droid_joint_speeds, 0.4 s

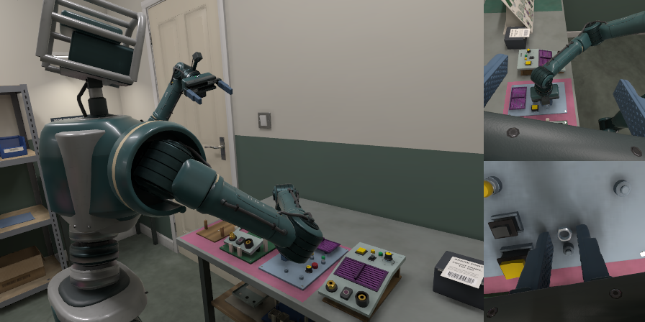R joints 47 30 -61 86 54 -91 -48, 480 -165 19, 0 -1 -100, -100 -7 0, 26. L joints 80 32 -30 94 -62 87 -35, 424 65 541, -7 -90 -43, -97 17 -19, 110. Torso joints 448. Base. Camera -222 -725 547, 67 71 -22, 71 -70 -7

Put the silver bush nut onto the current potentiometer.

[-0.01, -0.01, -0.01, -0.03, -0.01, 0.03, -0.01, 0.76, 0.00, 0.00, 0.00, 0.00, 0.00, 0.00, 0.00, 0.00, 0.000, 0.000, 0.000, 0.000]
